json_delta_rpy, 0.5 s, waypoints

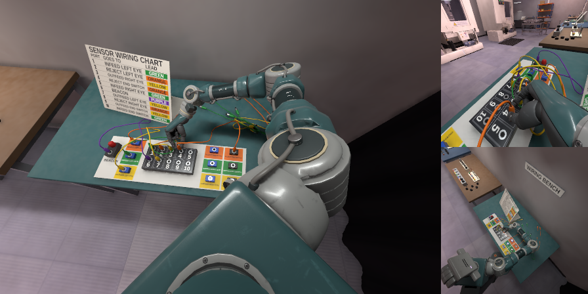R 435 -117 85, -51 37 -78, 58 82 1, 2, tips 14 35 124, 16 59 126, 7 45 63, -10 43 56, -22 42 51. Base. Head -44 64. Camera 98 -48 668, 31 -30 -90, -70 -72 0

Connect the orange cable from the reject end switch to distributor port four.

{"arm": {"position": {"x": -1.5, "y": 0.0, "z": -7.9}, "grip": 0.00, "thumb": {"thumb_x": 2.6, "thumb_y": 14.2, "thumb_z": -4.3}, "index": {"index_x": 1.7, "index_y": -14.4, "index_z": -5.1}, "middle": {"middle_x": 0.0, "middle_y": 0.1, "middle_z": 0.0}, "ring": {"ring_x": -0.1, "ring_y": 0.2, "ring_z": -0.3}, "little": {"little_x": 0.5, "little_y": -0.2, "little_z": 0.6}}, "base": {"forward": 0.0, "left": 0.1, "turn_left": 0.0}, "head": {"pan": 0.1, "tilt": 0.0}}
